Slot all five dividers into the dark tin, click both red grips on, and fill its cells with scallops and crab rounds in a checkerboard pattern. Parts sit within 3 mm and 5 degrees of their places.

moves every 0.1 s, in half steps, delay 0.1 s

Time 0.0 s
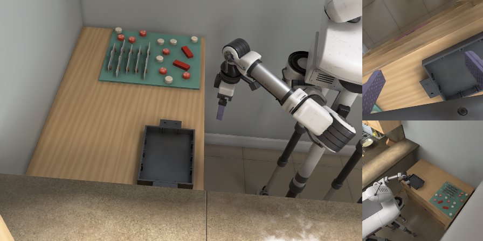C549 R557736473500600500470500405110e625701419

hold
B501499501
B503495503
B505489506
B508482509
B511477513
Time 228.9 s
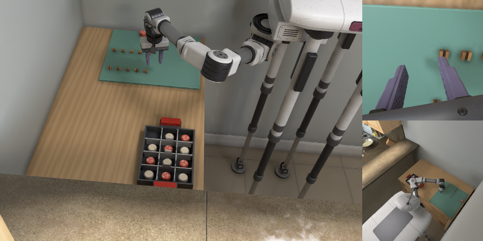C549 R493772573502600506402503479042e548710494

R476502612503518503500e428506576
R476502612503518503500e431510581
R476502612504518501500
R474502611504518501500
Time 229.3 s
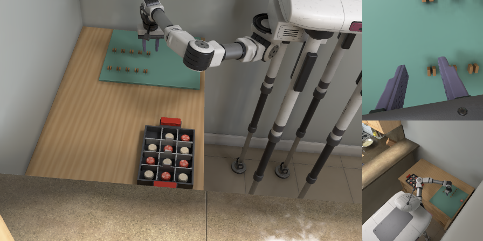C549 R488772595502600508400502491042e534711509

R473502613503518503500
R475502614503518503500
R476502612503518503500
R474502609503518503500
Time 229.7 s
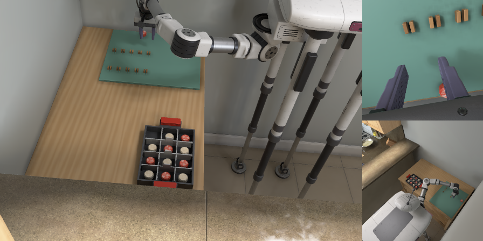C549 R483773621502600510400502506042e521714533

R476506606503516503500
R480514590501514503500
R486524567501510503500
R490532539501506503500
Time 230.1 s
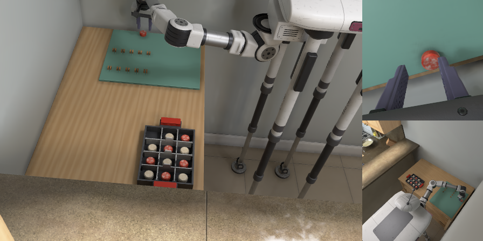C549 R480775638502599510401501515042e516716547

R494534519
R498526506
R499516502
R501508498
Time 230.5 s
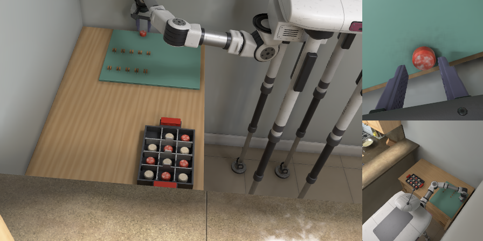C549 R479781642502599511401500517042e515719553

hold
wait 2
R499502502
R497506501
R496510501
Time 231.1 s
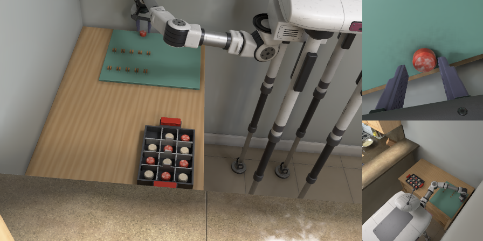C549 R479782642501599511401500517042e515720552

R496510499
R498512499
R498512499
R499512502
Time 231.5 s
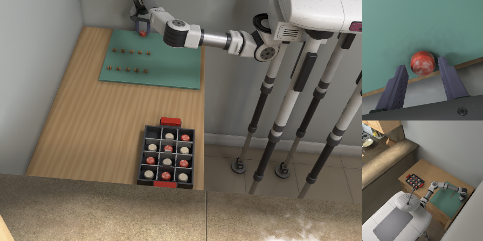C549 R478784642501599511401500517042e515721553

R499510502
R500508500
hold
hold
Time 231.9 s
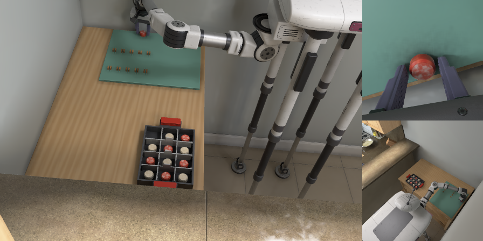C549 R478786642501599511401500517042e515722553

R500500500501500498497
R502500501501500498496
hold
R500500500499502502497
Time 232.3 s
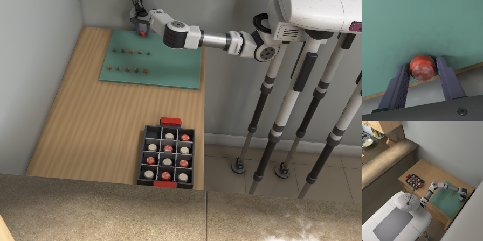C549 R478786642502599511401501517038e515722553

hold
R500500500500500500497
hold
hold
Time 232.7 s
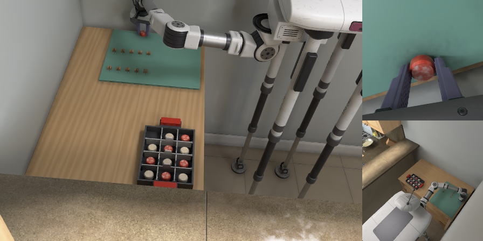C549 R478786642502599511401500517033e515722553

R500500500500500500497
hold
R500500500500500500496
R500500500500500500509
R500500500500500500509
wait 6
R500492500
R500482500
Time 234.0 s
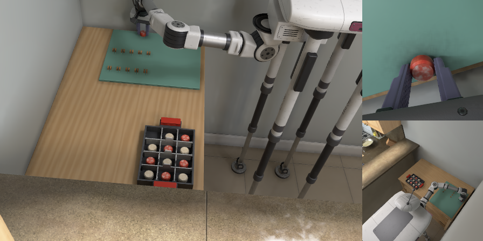C549 R478786642502599511401500517032e515722553

R500462500
R501448498
R500442485500502500500
R503448470500504500500
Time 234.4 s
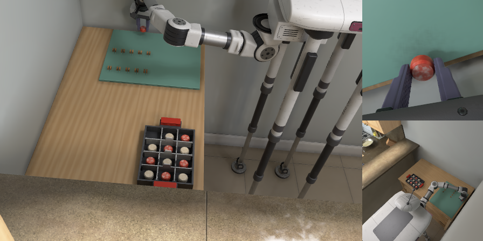C549 R478778641502599511401500517032e515719553

R507462444499506502500e510486447
R510478419497508501500
R514490400497512501500
R515498390498514499500
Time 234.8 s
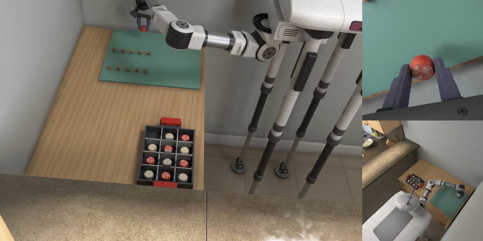C549 R479771629501599511402499522032e517715543

R517500386498514499500
R515500385496512499500
R517500386496512501500
R517500386496514501500
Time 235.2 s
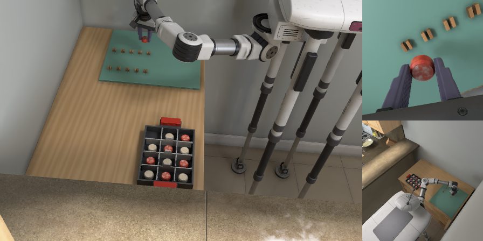C549 R482771606502600509405499531032e524714523

R516500388497514501500
R514500387498512499500e556510421
R514500387498512499500
R515500385497512501500
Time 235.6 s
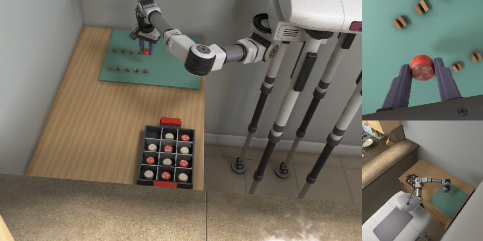C549 R485771583502600508408499539032e535714506

R514498387497514501500
R514498387497514501500
R514500387496514501500
R515500385496512501500
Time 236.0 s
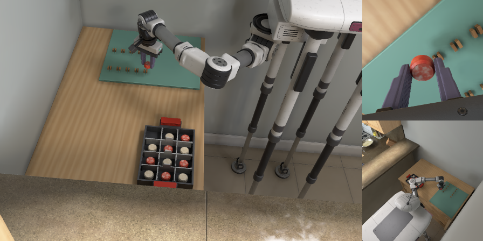C549 R488770557501600506413498549032e552716490

R515500385497512501500e569516452
R514498387497512501500
R514500387497514501500
R514498387496514499500
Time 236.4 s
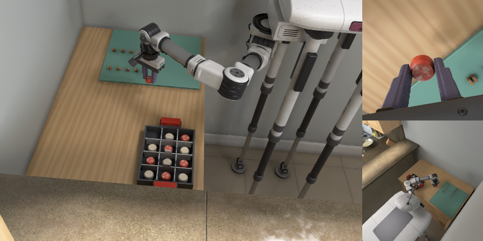C549 R491770537501600504417498556032e563718483

R515500385496512499500
R513500385496512501500
R513500385497514501500
R514498387497514501500
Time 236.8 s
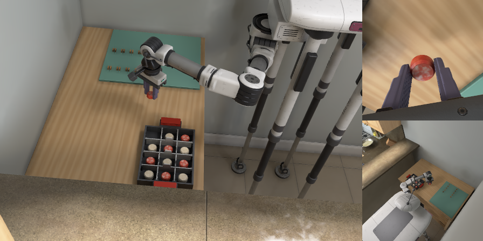C549 R494770514501600503422499563032e575719477

R514498387497512501500
R514500387496512501500
R512504393496512499500
R512508407498512499500
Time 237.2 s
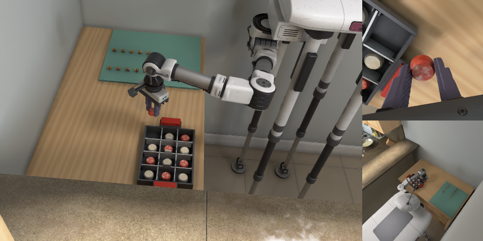C549 R497770491501600501428500570032e584720474

R509514431497508501500e516516495
R506518454497504501500
R502518480
R500512494
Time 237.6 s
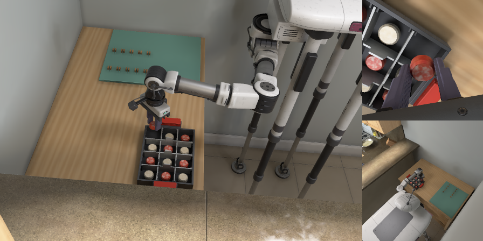C549 R498773478501600501432500573032e588723473

R500506500
hold
hold
R500510500
R502522501
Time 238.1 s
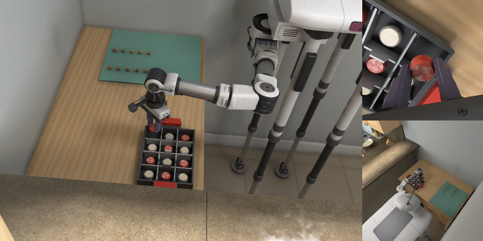C549 R498774478501600500432501573032e588723473

R502536501
R502542501
R502542501
R500536500
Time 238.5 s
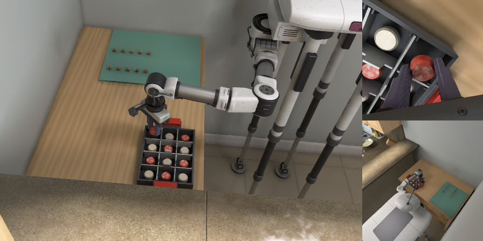C549 R499780478501600500432501573032e589726473

R500524500
R500518500500502500500
R500510500
R500506500500500500510
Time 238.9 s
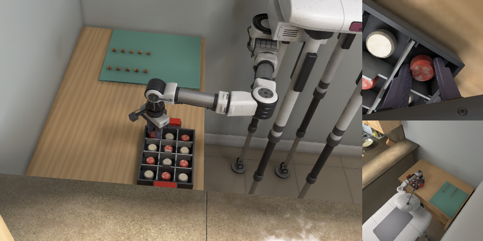C549 R499786478501600500432501573032e589729472

R500502500500500500503
hold
hold
hold
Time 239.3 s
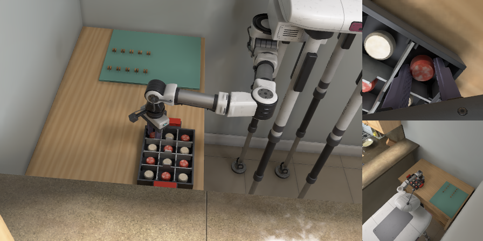C549 R499787478501600500432501574035e589729472

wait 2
R500492500
R500482500
R500464500
R500450500
